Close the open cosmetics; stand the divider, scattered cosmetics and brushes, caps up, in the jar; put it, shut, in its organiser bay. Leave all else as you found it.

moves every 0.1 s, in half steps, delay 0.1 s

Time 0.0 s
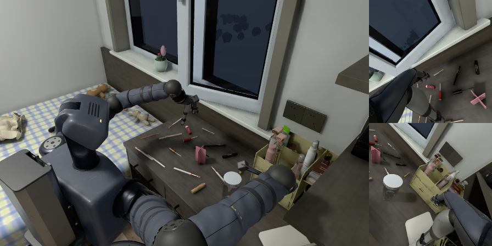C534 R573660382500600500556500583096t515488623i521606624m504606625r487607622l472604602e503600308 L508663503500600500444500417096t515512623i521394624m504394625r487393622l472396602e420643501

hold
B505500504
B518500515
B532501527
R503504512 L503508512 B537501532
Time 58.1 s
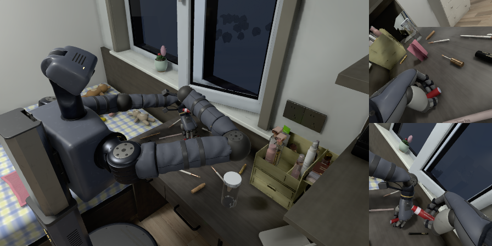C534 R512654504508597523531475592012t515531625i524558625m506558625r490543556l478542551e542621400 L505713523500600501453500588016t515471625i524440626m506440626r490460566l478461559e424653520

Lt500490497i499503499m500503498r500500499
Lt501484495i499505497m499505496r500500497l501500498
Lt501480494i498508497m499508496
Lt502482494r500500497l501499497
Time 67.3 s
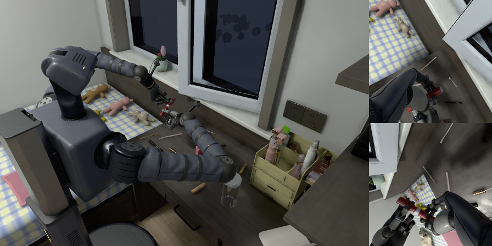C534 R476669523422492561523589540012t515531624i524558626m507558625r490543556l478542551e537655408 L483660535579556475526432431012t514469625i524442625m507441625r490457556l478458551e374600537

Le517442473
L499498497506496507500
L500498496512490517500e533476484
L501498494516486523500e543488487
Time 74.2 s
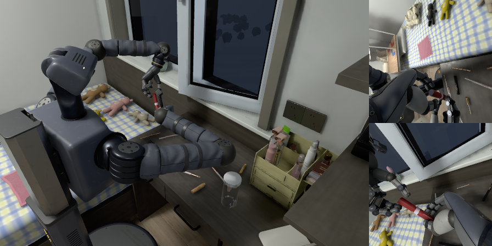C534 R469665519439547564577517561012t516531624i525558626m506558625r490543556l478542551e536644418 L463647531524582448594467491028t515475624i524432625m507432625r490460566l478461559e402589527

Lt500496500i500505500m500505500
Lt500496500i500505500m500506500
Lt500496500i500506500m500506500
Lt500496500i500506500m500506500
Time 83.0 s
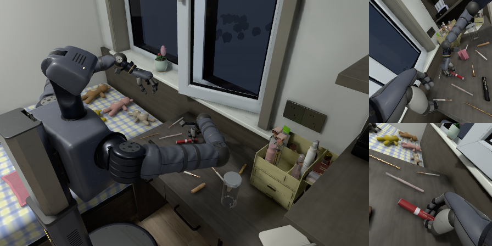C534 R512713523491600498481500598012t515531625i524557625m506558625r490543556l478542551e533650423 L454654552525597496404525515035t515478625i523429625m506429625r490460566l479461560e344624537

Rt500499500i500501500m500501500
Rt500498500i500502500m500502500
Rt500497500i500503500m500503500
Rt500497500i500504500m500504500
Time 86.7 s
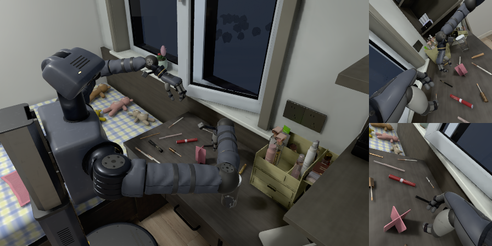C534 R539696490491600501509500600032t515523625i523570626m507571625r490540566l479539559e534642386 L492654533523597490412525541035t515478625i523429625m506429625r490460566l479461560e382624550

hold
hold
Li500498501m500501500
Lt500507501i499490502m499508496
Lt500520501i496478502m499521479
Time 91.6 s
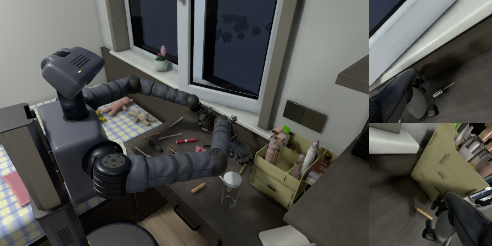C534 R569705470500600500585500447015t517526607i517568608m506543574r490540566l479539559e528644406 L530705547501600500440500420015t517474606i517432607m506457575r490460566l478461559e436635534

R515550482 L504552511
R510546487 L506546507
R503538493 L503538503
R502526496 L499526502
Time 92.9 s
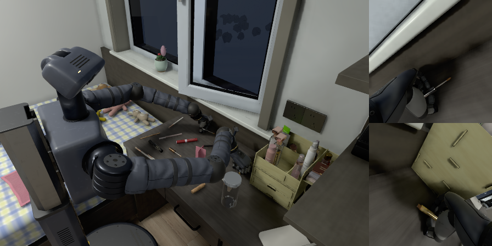C534 R572718466500600500585500447007t517531606i518563608m506543574r490540566l479539559e527651405 L531718549500600500440500420007t518469606i518437608m506457575r490460566l478461559e439644531

Rt501502500i501495500 Lt500497500i501505500
Rt501503500i501495500 Lt500497500i501505500
Rt500504500i500495500 Lt500500499i500501499
Rt500501499i500498499 L498500499500502500500t500498498i500502498m500500498r500500499l501500499
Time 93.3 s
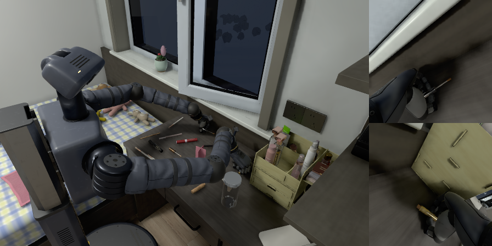C534 R572718466500600500585500447003t518533607i519558608m506543574r490540566l479539559e527651405 L531718549500600500440500420003t518467607i519442608m506457575r490460566l478461559e439644531

Rt500504497i500496497m500500497r500500497l500500498 Lt501495497i501505497m500500497r500500497l501500497
Rt501506496i501494496 L500500500t501494497i501506497m500500497
Ri501495497m500500497r500500497l501500497 Lt500494498i501507497m500500497r500500497l501500497
Rt501507497i502493497m500500497r500500497 Lt500494498m500500497r500500497
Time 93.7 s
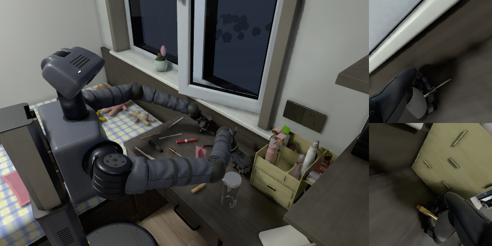C534 R571718466500600500585500447001t517534606i519557607m506544572r490540564l479539558e527651405 L531718549500600500439500421001t518466606i519443607m506457572r490460563l479461557e438644531

Ri501493497m500500497r500500497l501501498 L500500500m500500497l500500498
Rm500500497r500500497l500500498 Lm500500497r500500497l500500498
Rm500500497r500500497l500500498
Lm500500497r500499497l500499498
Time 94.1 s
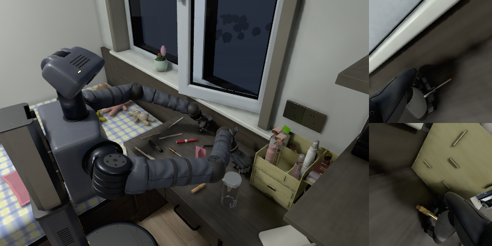C534 R571718466500600500585500447001t518534606i519557608m506544568r490540561l479540555e527651405 L531718549500600500439500421001t518466606i518443608m507456568r490460560l479461554e439644531

R500492500m500500497r500501498l500501498 L500492500
R500484500 L500484500t501494497m500500497l500499498
R500478500 L500478500r499499499
R497474503m500501498r499501498l500501499 L497474497499498502500e498478505
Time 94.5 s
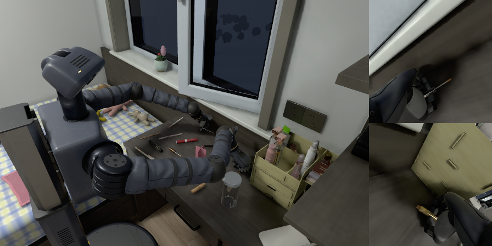C534 R572716467500600500585500447001t518534606i518557608m506544565r491541558l479540553e527650404 L531716549500600500439500421001t518466606i518443608m507456565r490459557l479460552e438643531

R486462511501490503500e510476492 L490462489495494506500m500499499r500499499l500499499
R474452523501476503500 L479452479489490515500
R453446536502456505500r500502499l500501499 L461448465476480529500
R435446545502438510500 L445452451462470540500m500499499r499498499
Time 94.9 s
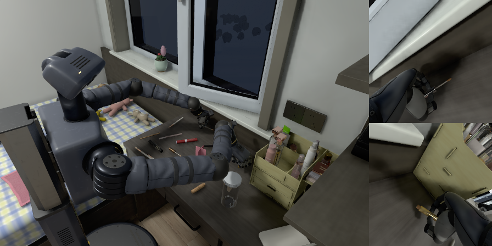C534 R569708469499600500589501454001t518534606i518557608m506545563r490541556l478541552e529646403 L528709546495600495443493418002t518466606i518443608m507456563r490458556l478459551e438637533

R428452547504430511500 L438454443456466544500
R425460545506428511500e512474473 L432456441452466544500
R423466540508428512500 L428458441448464542500
R422470532507428514500 L424460441447464540500e492498507
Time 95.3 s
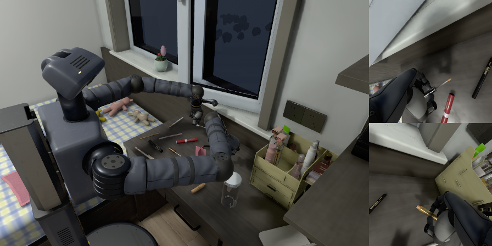C534 R553698479491600501600509504001t518534606i518557608m506545563r490543556l478542551e532640397 L514698533471588461472454416002t518466606i518443608m507455562r490457556l478458551e440633531

R421476530506428516500 L418462443446464537500e476508520
R420478527507428519500 L416464442443464533500e455520530
R419482523506430520500 L414466443442462531500e434526538
R418484520503430521500 L410464442439462527500e423522544
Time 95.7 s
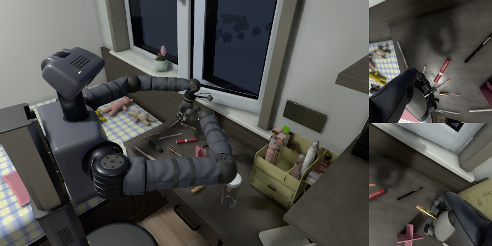C534 R535692486480598497581518556001t518534606i518557608m506545563r490543556l478542551e533638393 L497688519468555423509421439002t518466606i518443608m507455562r489457556l478458551e434635536

R414490516503430523500 L408466441438464525500e401526543
R410492514501432527500 L406468440436464519500e388538539
R406494512497432527500 L409468439436464515500
R404494513495434526500 L413470441438464511500
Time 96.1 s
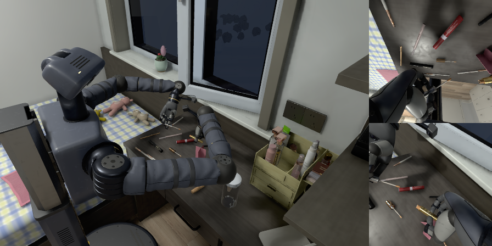C534 R515690489468593485538527588001t518534606i518557608m506545563r490543556l478542551e532640395 L478679505487510401535408486002t518466606i518443608m507455562r489457556l478458551e413641545

R413494513494446524500 L430476451447470506500
R429494512494460517500 L451484462459476503500
R449494510495474511500 L476492471473484501500
R466498507497484507500 L491500481484490501500
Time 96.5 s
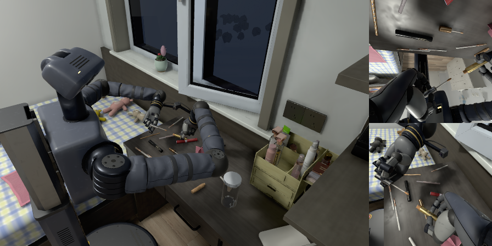C534 R496688492463586466494534594001t518534606i518557608m506545563r490543556l478542551e528644406 L463671494509472405538413530002t518466606i518443608m507455562r489457556l478458551e389647548

R483500503 L500502491
hold
L501500498
hold
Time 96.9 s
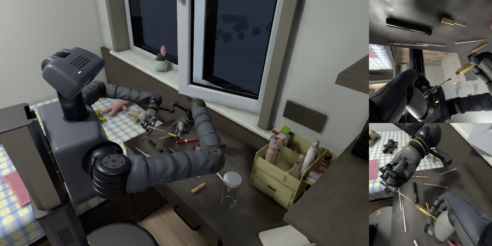C534 R491687493462585462486535593001t518534606i518557608m506545563r490543556l478542551e526645410 L462671492513465407537415537002t518466606i518443608m507455562r489457556l478458551e386649547

hold
hold
Rt500506498i501492496
hold
hold
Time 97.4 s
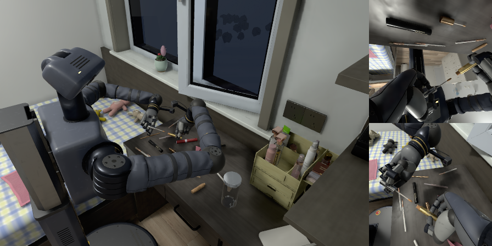C534 R492687493462585462486535593001t518534606i518557608m506545563r490543556l478542551e526645410 L462671491513465407537415537002t518466606i518443608m507455562r489457556l478458551e386649547

L503502497501498498500
L507506494501496498500
L510508493501496498500
L511506496501496498500
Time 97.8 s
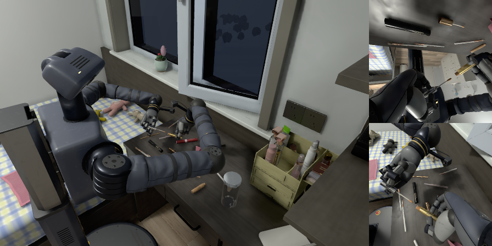C534 R492687492462585462486535593002t517534607i519556608m506545563r490543556l478542551e526645410 L463672491514465407536415538002t518466606i518443608m507455562r489457556l478458551e386649547

L512506499
L512506499
L512506499
L513504500
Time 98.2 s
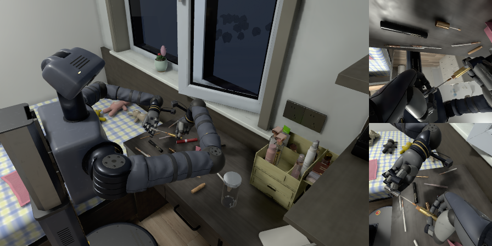C534 R492687492462585462486535593002t517534607i519556608m506545563r490543556l478542551e526645410 L466673490516465408535414538002t518466606i518443608m507455562r489457556l478458551e388650547

L518506499
L522508499
L524510500
L526510501
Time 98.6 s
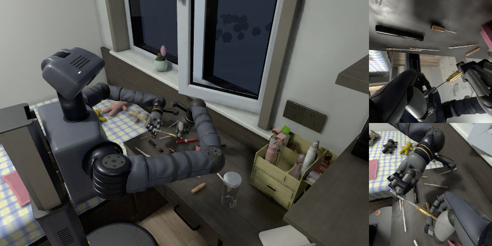C534 R492687492462585462486535593002t517534607i519556608m506545563r490543556l478542551e526645410 L470675490516465408535414538002t518466606i518443608m507455562r489457556l478458551e392652547

L527510499
L525508498
L522508501
L520508500
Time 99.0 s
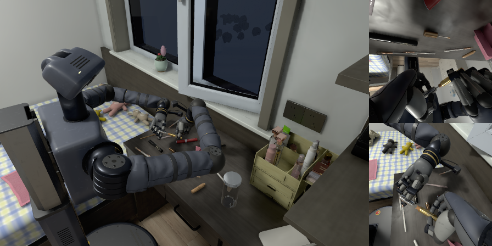C534 R492687492462585462486535593002t517534607i519556608m506545563r490543556l478542551e526645410 L475677490516465408535414538002t518466606i518443608m507455562r489457556l478458551e397654546

L515506500
L513504500503500499500
L511502500513504500500
L506500501528510502500
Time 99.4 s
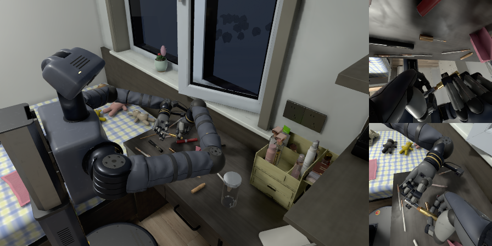C534 R492688492462585463487535593002t516534606i518556608m506545563r490543556l478542551e526645409 L479678490515466407535414537002t517466606i518443608m507455562r489457556l478458551e401655545

L504498500555520501500
L504498500577530500500
Rt504506497 L504496500588534500500
L505496498585534501500
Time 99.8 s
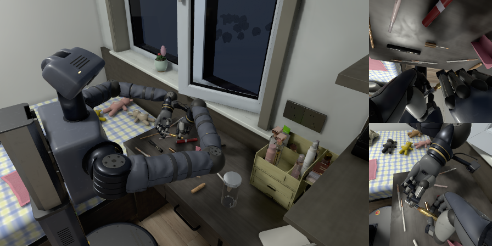C534 R492687493462585462486535593002t516534607i519556608m506545563r490543556l478542551e526645410 L479680490498511401538408489002t518466606i518443608m507455562r489457556l478458551e411641546

R498498499 L503496499565526501500e553434489
L502498501541516501500
L500498500520506500500
L500500500507502499500
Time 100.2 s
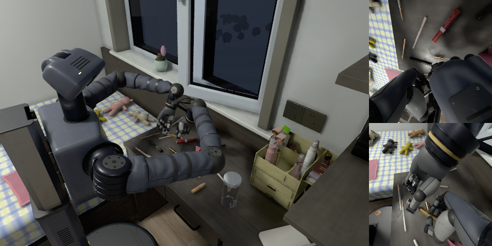C534 R492687492462585463486535593002t517534607i519556608m506545563r490543556l478542551e526645410 L479681491483549414533421448002t517466606i518443608m507455562r489457556l478458551e419632544

hold
hold
Lt501495498
Lt501498503i500503503m500502504
